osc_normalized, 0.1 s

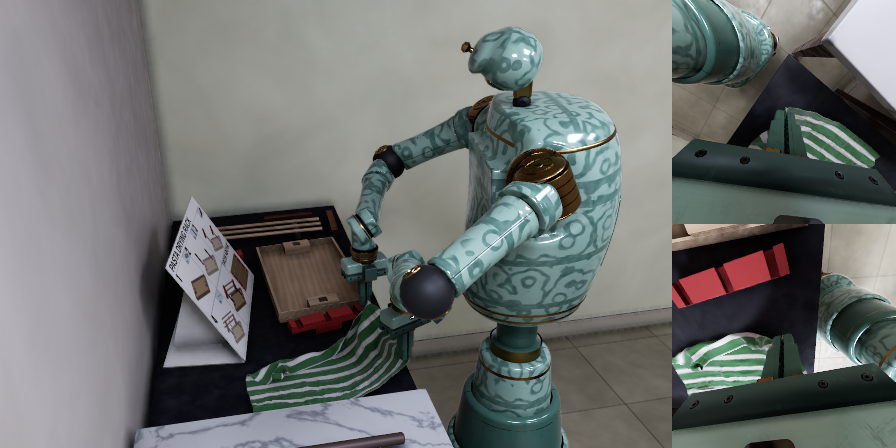R 371 -88 122, 1 0 -100, -94 -34 -1, 3. L 288 146 121, 1 1 -100, 82 57 2, 3. Base. Camera 402 1386 1002, 2 -91 -41, -100 -1 -3

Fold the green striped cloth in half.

[0.000, 0.000, 0.000, 0.000, 0.000, 0.000, 0.90, 0.000, 0.000, 0.000, 0.000, 0.000, 0.000, 0.99, -0.026, -0.019, 0.029]
